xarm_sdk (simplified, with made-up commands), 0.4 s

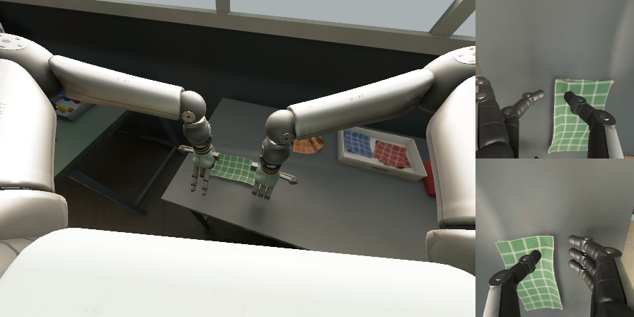R 386 -70 878, 1 0 -100, -97 26 -1, 44, tips 0 -31 145, 23 29 146, 0 30 147, -23 30 147. L 438 149 878, 0 0 -100, 98 -22 0, 30, tips 0 25 145, 23 -101 131, 0 -23 147, -23 -102 129. Base. Head 5 56. Camera 126 6 1444, 55 5 -83, 9 -100 0
right.set_servo_cartesian([385.9, -70.4, 877.9, -179.6, 0.3, -105.1])
right.set_gripper_position(295)
right.move_thumb(0.0, -31.5, 144.9)
right.move_index(23.0, 29.3, 146.3)
right.move_middle(0.0, 30.1, 146.9)
right.move_ring(-23.0, 29.8, 146.7)
left.set_servo_cartesian([437.6, 149.3, 877.5, 179.7, 0.1, 77.5])
left.set_gripper_position(203)
left.move_thumb(0.0, 24.6, 144.9)
left.move_index(23.0, -100.6, 131.0)
left.move_middle(0.0, -23.2, 146.6)
left.move_ring(-23.0, -102.2, 129.4)
base.move(0.0, 0.0, 0.0)
head.move(4.9, 56.1)

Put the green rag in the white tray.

right.set_servo_cartesian([400.3, -59.6, 893.7, -179.8, 0.2, -119.7])
right.move_thumb(0.0, -31.6, 144.8)
right.move_index(23.0, 29.7, 146.3)
right.move_middle(0.0, 30.2, 146.8)
right.move_ring(-23.0, 30.2, 146.1)
left.set_servo_cartesian([454.9, 168.0, 899.1, 179.8, 0.1, 77.5])
left.set_gripper_position(206)
left.move_thumb(0.0, 24.7, 144.5)
left.move_index(23.0, -103.6, 128.1)
left.move_middle(0.0, -23.5, 146.6)
left.move_ring(-23.0, -102.9, 129.5)
base.move(-0.1, 0.1, 0.0)
